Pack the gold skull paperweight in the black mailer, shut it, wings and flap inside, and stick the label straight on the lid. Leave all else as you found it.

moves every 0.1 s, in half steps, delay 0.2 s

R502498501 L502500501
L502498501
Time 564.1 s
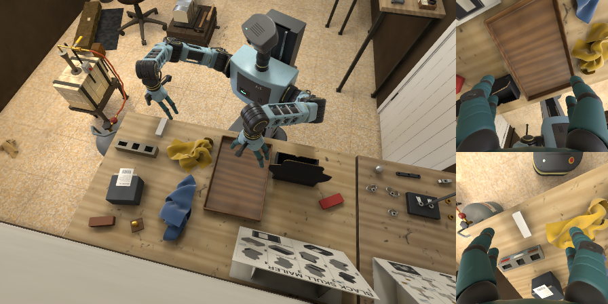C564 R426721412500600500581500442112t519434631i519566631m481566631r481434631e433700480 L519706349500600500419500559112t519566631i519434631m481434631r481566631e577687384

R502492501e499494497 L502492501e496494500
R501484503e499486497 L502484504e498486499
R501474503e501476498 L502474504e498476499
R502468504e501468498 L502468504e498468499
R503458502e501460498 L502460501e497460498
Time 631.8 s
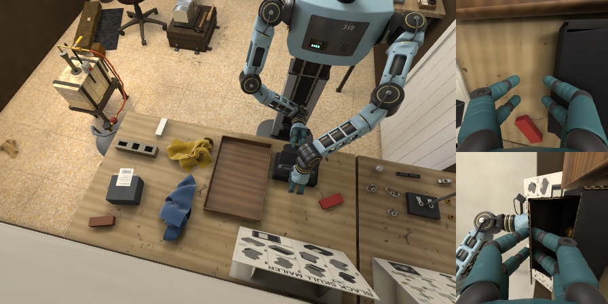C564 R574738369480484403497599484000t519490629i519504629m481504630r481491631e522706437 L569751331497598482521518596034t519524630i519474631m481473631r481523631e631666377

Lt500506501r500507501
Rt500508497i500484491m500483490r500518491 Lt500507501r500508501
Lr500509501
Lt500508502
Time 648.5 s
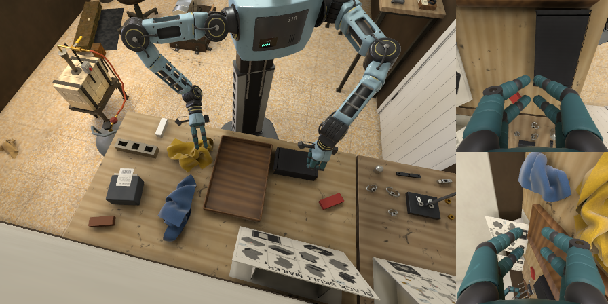C564 R464730369516542411493591541028t518478631i519522631m481522631r481478631e420641434 L584726346499600491518509598004t519510631i519490631m481490631r481510631e628650411

R361510493502512501500
R361512493501514503500
R360512495501514503500
R361512493502512501500
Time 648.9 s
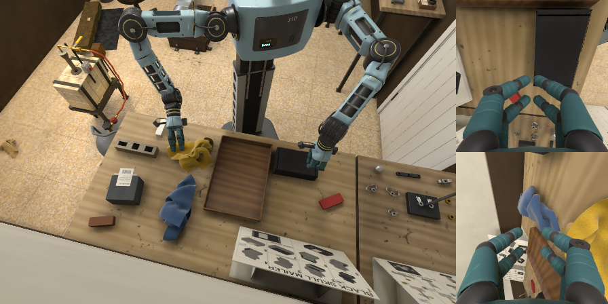C564 R438733367510542410496591542028t518478631i519522631m481522631r481478631e419637437 L584726346499600491518509598004t519510631i519490631m481490631r481510631e628650411

R361510493500512500500
R361510493500514500500
R364512495499514502500
R371510494501512503500
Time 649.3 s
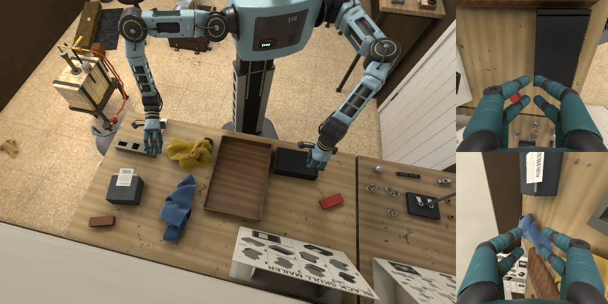C564 R413735365504542409499591542028t518478631i519522631m481522631r481478631e419639435 L584726346499600491518509598004t519510631i519490631m481490631r481510631e628650411

R401508495501510503500
R435504497
R469502501
hold
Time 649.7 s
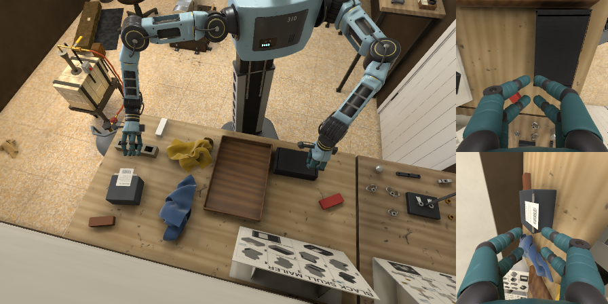C564 R390737364498543410501590543028t518478631i519522631m481522631r481478631e420645432 L584726346499600491518509598004t519510631i519490631m481490631r481510631e629650411

hold
R502498501500502500500
hold
hold
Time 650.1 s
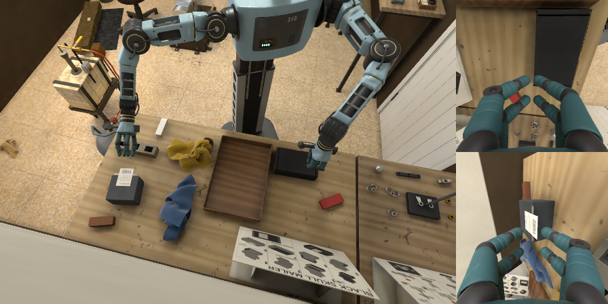C564 R389738364497543410501590543028t518478631i519522631m481522631r481478631e420646432 L584726346499600491518509598004t519510631i519490631m481490631r481510631e629650411

hold
hold
hold
R503498502
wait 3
R503506495496500500500
